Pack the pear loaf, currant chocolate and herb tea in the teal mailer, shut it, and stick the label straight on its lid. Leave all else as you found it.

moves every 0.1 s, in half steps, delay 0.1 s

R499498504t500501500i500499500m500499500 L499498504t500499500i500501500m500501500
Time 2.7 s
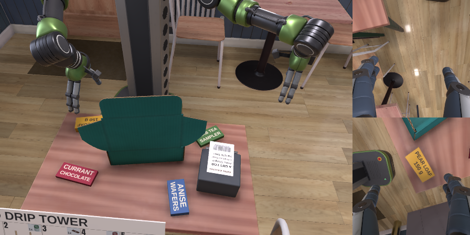C548 R428655414500600500463500407126t500425646i512574647m488574647e406572479 L601647420500600500537500593126t500575645i512426647m488426647e535586467

R499498504500496500500 L496498501500504500500t500491500i500509500m500509500
R501500504498492499500 L490500499500508500500t500488500i500512500m500512500
R501502504498482501500 L479504494500520500500t500489500i500511500m500511500
R502506507495470503500i500501500m500501500 L468510489500530500500t500489500i500511500m500511500
R503506505495460505500 L458514486500540500500t500489500i500511500m500511500
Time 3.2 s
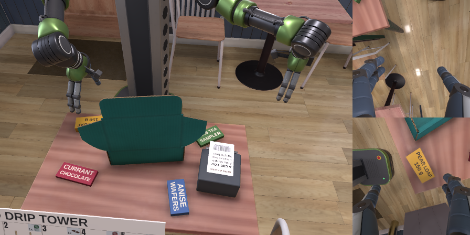C548 R428655414499600499471499404126t500426646i512573647m488573647e407571479 L598648419500600500546500589104t500561646i512440647m488440647e533588468

R502510507495454505500 L453514483498546499500t500489500i500511500m500511500
R503510505495452505500 L450516484498548499500t500489500i500511500m500511500
R504510507495452505500 L449516482500550500500t500496500i500503500m500503500
R504510507495452505500 L449516482500550500500t500485499i500512500m500512500
R504510507495452505500 L449516482500550500500t500498500i500501500m500501500
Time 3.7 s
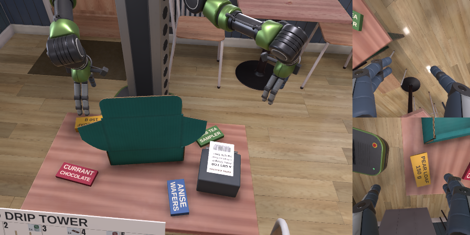C548 R429658414497600494505495400126t500426646i512574647m488574647e411571479 L588652415500600500573500568076t500547646i512453647m488453647e523593472

R504508507495452505500 L450516484500550500500t500485498i500512499m500512499
R503504505497452503500 L451516482498550499500t500504500i500498500m500498500
R503500505499452502500 L451516482498550499500t500504500i500498500m500498500
R503498505502452501500 L449516482498548499500
R503496505504452499500 L449516482500548500500
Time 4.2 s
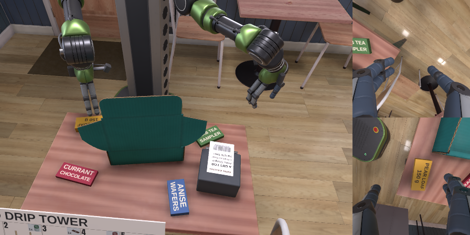C548 R430659415498600492540493409126t500426646i512574647m488574647e415572481 L578656410500600500593500537071t500545646i512456647m488456647e516598478

R503496505504452499500 L449516482500548500500
R503496503506452500500 L449518482500550500500
R503496505506452500500 L451516482498550499500
R503494503506452502500 L451516482498550499500
R503494503504452501500 L451514482498548499500
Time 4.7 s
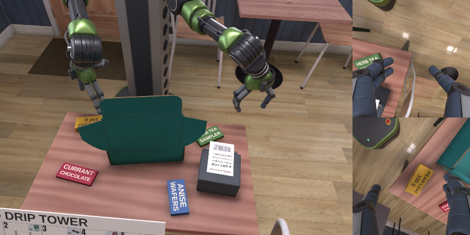C548 R431659415501600496569497428126t500426646i512574647m488574647e417572481 L567660406500600500600500501073t500545646i512456647m488456647e510601483

R501496502504452501500 L451516482500548500500
R499498502502452501500 L449516482499550502500
R499500498502452501500 L451516482499550502500
R497502497502452501500 L449516482498550501500
R497502495500452500500 L451516482498548499500
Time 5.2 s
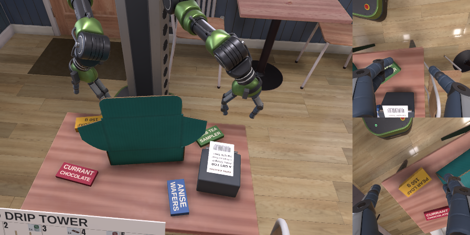C548 R431659415501600499589499454126t500426646i512574647m488574647e418574484 L558663402500600500595500469073t500545646i512456647m488456647e506602486

R497502495499452502500 L449516482498548499500
R497502495499452502500 L451516480500550500500
R497502495499452502500 L451516482500550500500
R497502495500452500500 L451516482500550500500
R497502497500452500500 L451516482498548499500
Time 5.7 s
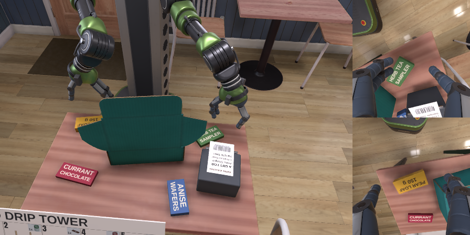C548 R431660413501600500600499491126t500426646i512574647m488574647e418578488 L547667397500600500575500434073t500545646i512456647m488456647e503603490

R497500495499460502500 L451516482498548501500
R497500497499470502500 L451516482499548502500
R498500499499482502500 L458512486499542502500
L468508489500532500500
L479504492498520499500
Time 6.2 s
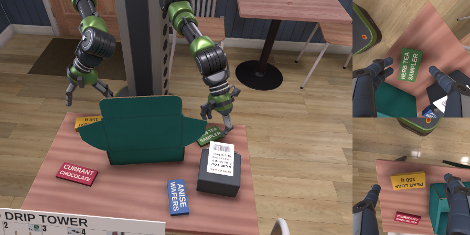C548 R431660412500600500599500512126t500426646i512574647m488574647e417581491 L537671393500600500551500414073t500545646i512456647m488456647e502603490

hold
L496500501
hold
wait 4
R497496503 L498496506
hold
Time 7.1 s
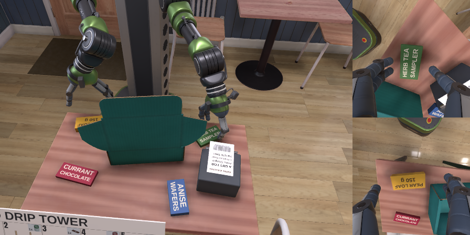C548 R431660412500600500599500512126t500426646i512574647m488574647e417581491 L536671393500600500547500412073t500545646i512456647m488456647e502603491

hold
R499498504
R499498504
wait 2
R497498503 L498496501
R494498507 L493496502 B501501502
R489498509500502500500 L487496503500502500500 B502501504
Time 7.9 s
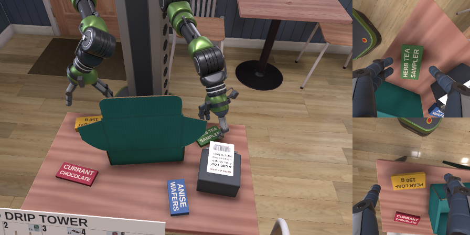C548 R430660412500600500599500512126t500426646i512574647m488574647e417582492 L536671393500600500547500412073t500545646i512456647m488456647e502603491

R484498512 L483498501 B503502506
R479498515500504500500 L477500500500504500500 B503503508
R474498518500506500500 L471498500500506500500 B504504510
R470498523500506500500 L464498502500506500500 B505504512
R465498525500506500500 L460498502500506500500 B506504513
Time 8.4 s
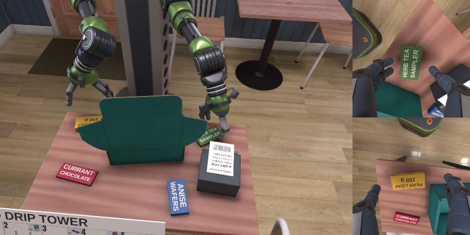C548 R431660412500600500599500513126t500426646i512574647m488574647e417585492 L537671393500600500547500412073t500545646i512456647m488456647e503603491

R458500529500506500500 L454498500500508500500 B506505515
R453500529500508500500 L449498500500508500500 B507506517
R451498532500510500500 L445498501500508500500 B508506518
R450498535500510500500 L442498501500510500500 B509507519
R444500537500510500500 L439498499500510500500 B509507521
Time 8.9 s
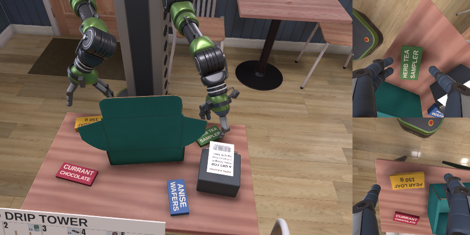C548 R431660411500600500599500513126t500426646i512574647m488574647e415592493 L537671393500600500548500412073t500545646i512456647m488456647e506604492

R442500540500510500500 L434498499499510502500 B509508522
R441498541500510500500 L432498499499510502500 B509508523
R437498543500512500500 L428498500499512502500 B510508524
R435498544500512500500 L428498501500512500500 B510508525
R432500543500512500500 L425498501500512500500 B511508525
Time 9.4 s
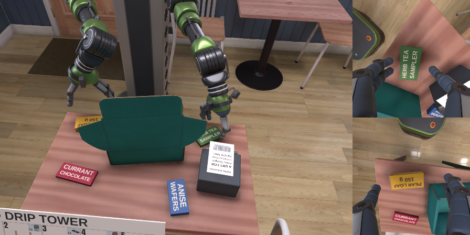C548 R432660411500600500599500513126t500426646i512574647m488574647e414597493 L537671393500600500548500412073t500545646i512456647m488456647e509604492

R432500545500512500500 L422498500500512500500 B511509525
R433500545500512500500 L422498499500512500500 B511509525
R433500546500512500500 L423498500500514500500 B510509525
R434498546500514500500 L424498502500514500500 B510509525
R432498546500514500500 L425498503499512502500 B511509525
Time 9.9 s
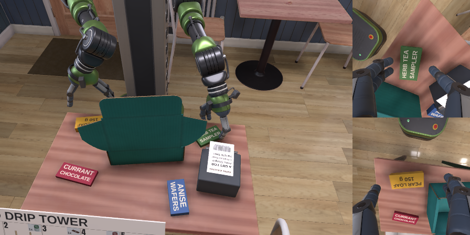C548 R432660411500600500599500513126t500426646i512574647m488574647e414601493 L537671393501600500548500412073t500545646i512456647m488456647e514605493

R434498544500512500500 L426498500499512502500 B511508525
R436500542500512500500 L428498498499512502500 B510508524
R438500541500510500500 L428498496500512500500 B509508523
R439500541501510503500 L432498500500510500500 B509508522
R444498539500510503500 L436500501500510500500 B509507521
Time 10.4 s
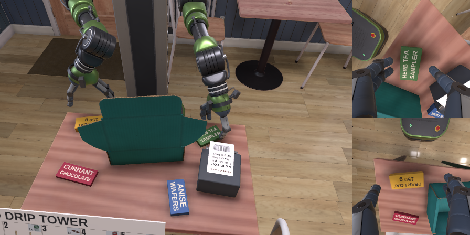C548 R432660411501600500599499513126t500426646i512574647m488574647e414604493 L537671393500600500547500412073t500545646i512456647m488456647e519605494

R447500536500510500500 L440500501500510500500 B509507520
R451500533500510500500 L443500500500510500500 B508506518
R451500531500508500500 L446498499500508500500 B507506517
R456498529500508500500 L452498500499508502500 B506505515
R460498527500508500500 L456498500499506502500 B506505514
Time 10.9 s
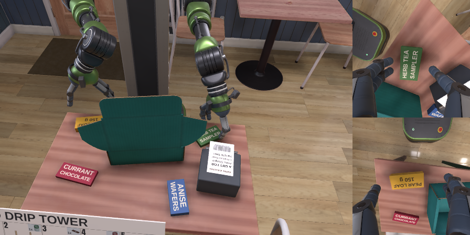C548 R431660412500600500599500513126t500426646i512574647m488574647e415605494 L537671393501600500547500412073t500545646i512456647m488456647e524605495

R467500524 L462498502499506502500 B505504512
R472500518500506500500 L467498501500506500500 B505503511
R477500515 L473498501 B504503508
R481498513 L479498500 B503502506
R486498509500502500500 L484498500500502500500 B502502504
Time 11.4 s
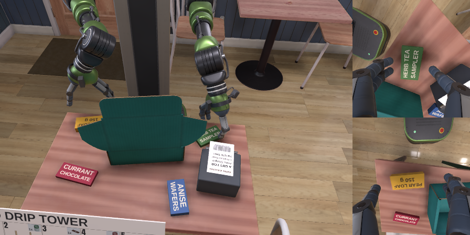C548 R431660412500600500599500512126t500426646i512574647m488574647e415605494 L537671393500600500547499412073t500545646i512456647m488456647e526605495

R491498508
L496498502
hold
hold
hold
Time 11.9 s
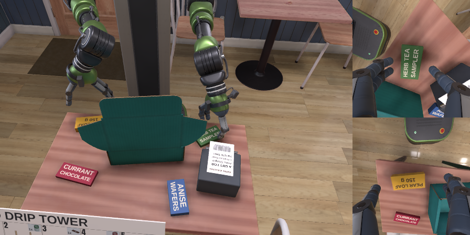C548 R430660412500600500599499512126t500426646i512574647m488574647e416605494 L536671393500600500547500412073t500545646i512456647m488456647e527605495

hold
R498506496 L501498501
R495516488t500505501i500497501m500497501 L503496503
R491532474t500501500i500498500m500498500 L503494503
R489544464t500506502i500495502m500495502 L502494504
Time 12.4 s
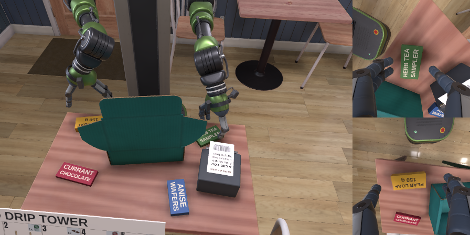C548 R430662410500600500599500512125t500429646i512572647m488572647e416605493 L536670393500600500547500412073t500545646i512456647m488456647e527605495

R491544465t500498499i500500499m500500499
R491534474499500501500
R495518485
hold
hold
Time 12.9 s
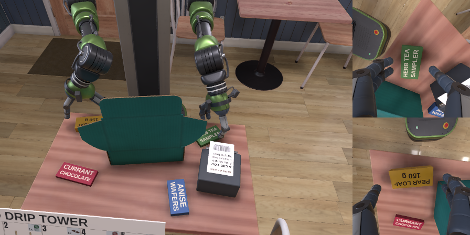C548 R428669405500600500599500512126t500427645i512571647m488571647e418605488 L536670393500600500547500412073t500545646i512456647m488456647e527605495

hold
hold
hold
R501500501 L503500500
hold
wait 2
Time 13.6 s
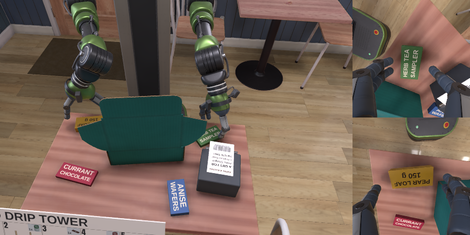C548 R428669404500600500599500512126t500427645i512572646m488572646e418605488 L537670393500600500547500412073t500545646i512456647m488456647e527605495

hold
R500508503 L499508501501500501500
R500520503 L497518503t500496500i500504500m500504500
R500534503 L497534503t500497500i500502500m500502500
R499544501 L499544504t500493500i500505500m500505500
R499544501 L500544503t500499500i500501500m500501500
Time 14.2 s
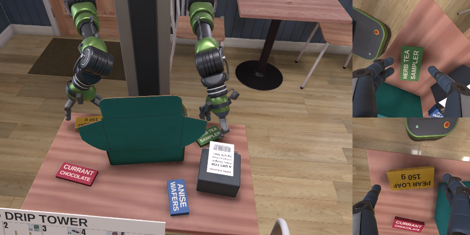C548 R428673405500600500599500512126t500427645i512572646m488572646e418605488 L537674393500600500547501412068t500543646i512458647m488458647e527605494

R499538501 L500538503t500495499i500505499m500505499
R500526503 L499526501t500501500i500501500m500501500
R500516503 L499516501
hold
R499502501
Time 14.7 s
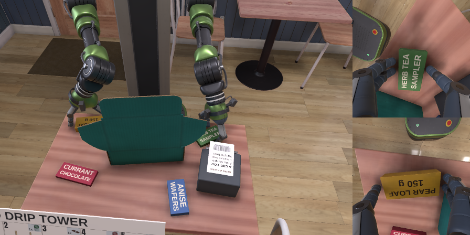C548 R428680405500600500599500512126t500427645i512572646m488572646e418605487 L537681393500600501547501412063t500541645i512460647m488460647e527605493

hold
Rt500505500i500495500m500495500 Lt500496500i500504500m500504500
Ri500494500m500494500 Lt500495500i500505500m500505500
Rt500505500i500495500m500495500 Lt500495500i500505500m500505500
Rt500505500i500495500m500495500 Lt500495500i500505500m500505500
Rt500505500i500495500m500495500 Lt500495500i500505500m500505500
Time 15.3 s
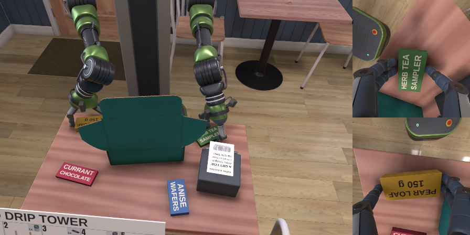C548 R428680405500600500599500512116t500432645i512566647m488566647e418605487 L537681393500600500547501412056t500537646i512464647m488464647e527605493

Rt500505500i500495500m500495500 Lt500495500i500505500m500505500
Rt500505500i500495500m500499500 Lt500499500i500501500m500501500
Rt500504501i500497501m500497501 Lt500495499i500504499m500503499
Rt500508502i500494502m500494502 Lt500491498i500507499m500507499
Rt500512502i500491502m500490502 Lt500488497i500509498m500509498
Ri500490502
R500490503i500490501m500490501 L500490503t500489498i500510498m500510498
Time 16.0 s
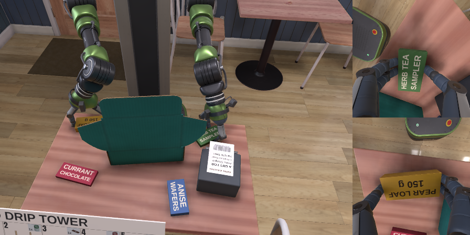C548 R428680405500600500599500512106t500438646i512562647m488562647e418605487 L537681393500600500547501412048t500533645i512468647m488468647e527605493

R500480503 L500480503
R501462501 L501462501
R500448500 L501450501
R500448500 L499450501
R499458501 L499460501
